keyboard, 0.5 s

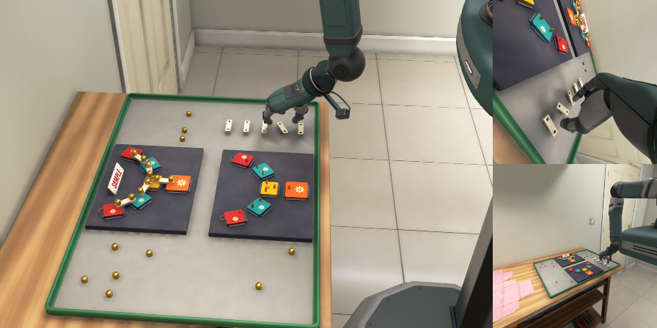R 76 902 1189, -5 90 42, -100 -1 -9, 28, tips 15 17 124, 15 77 125, 6 44 74. Base. Camera 945, -1 66 75, 100 1 0

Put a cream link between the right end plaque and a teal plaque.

> d3 r3 w1 k20 e26 j4 z2
